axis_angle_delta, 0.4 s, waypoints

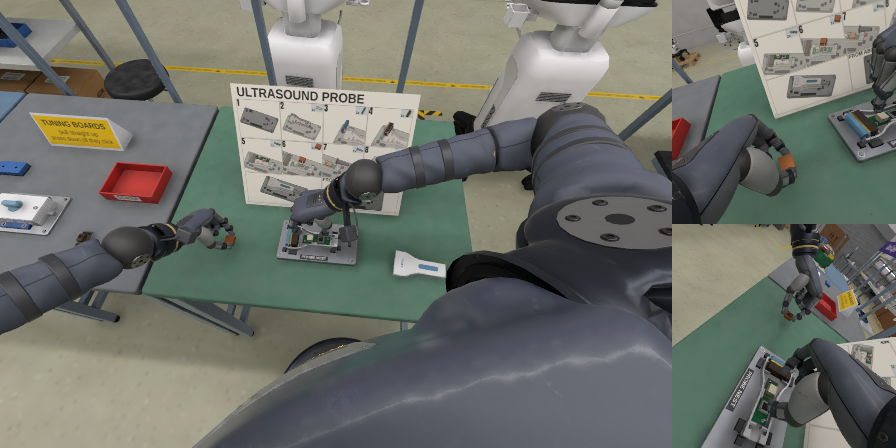R 408 -120 67, 0 5 -100, 56 83 4, 26, tips 15 18 124, 15 73 125, 7 44 67, -10 42 59, -22 41 54. L 492 57 52, -20 -35 -91, -86 50 0, 8, tips 15 -30 124, 15 -62 126, 7 -44 64, -9 -41 57, -22 -41 52. Base. Head -28 61. Camera 108 -30 667, 42 -23 -88, -47 -88 0

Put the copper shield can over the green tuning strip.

right position: -6.3 -1.2 3.0; rotation: 0.52 0.78 -0.35 14.3; gripper: 2.5; thumb: 0.0 0.1 0.0; index: 0.0 0.2 0.0; middle: -0.1 -0.1 0.8; ring: 0.0 -0.1 0.5; little: 0.0 -0.1 0.4
left position: -4.7 -8.8 2.0; rotation: -0.20 0.25 0.95 0.4; gripper: 0.0; thumb: 0.1 -1.1 -0.3; index: 0.2 1.1 -0.3; middle: 0.0 -0.1 -0.2; ring: -0.1 -0.1 -0.1; little: 0.0 0.0 0.0
base: 0.0 0.0 0.0
